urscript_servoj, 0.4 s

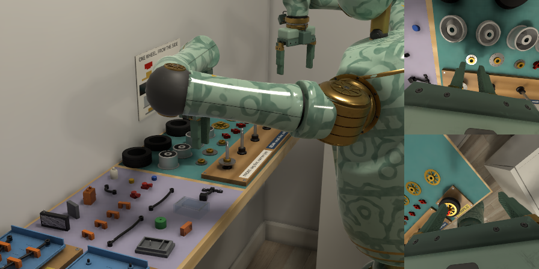R joints 138 61 -108 109 -111 118 -155, 483 -313 131, 0 0 -100, -32 -95 0, 110. L joints 120 46 -98 116 135 -107 108, 473 186 58, 0 0 -100, 8 -100 0, 27. Torso joints 196. Camera -271 1196 558, 55 -75 -36, -81 -59 -1
servoj([2.4096, 1.0658, -1.8783, 1.9037, -1.9451, 2.0594, -2.7009]) # right
rq_move(0) # right
servoj([2.0977, 0.7998, -1.7097, 2.0255, 2.3492, -1.8611, 1.8836]) # left
rq_move(193) # left
set_torso([0.196])

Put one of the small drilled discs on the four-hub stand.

servoj([2.0329, 0.8033, -1.7190, 2.0380, 2.2625, -1.8171, 1.8736]) # left
